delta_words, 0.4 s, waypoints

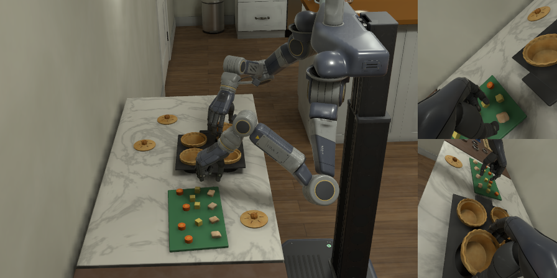R 29 932 1714, 0 100 0, -49 0 -87, 81, tips 14 -3 125, 21 93 125, 4 92 125, -12 87 121, -28 89 109. L -28 943 1408, 0 100 0, 100 0 -7, 22, tips 15 -21 125, 15 -73 125, 6 -43 75, -10 -40 67, -21 -39 59. Base. Camera 1021, -2 49 87, 100 3 0

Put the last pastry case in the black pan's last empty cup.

R right 1 down 11 close 16t500507501i500494500m500497500r500499500l500499500 L right 0 open 1t500500500i500500500m500499499r500500500l500501500 B500500500
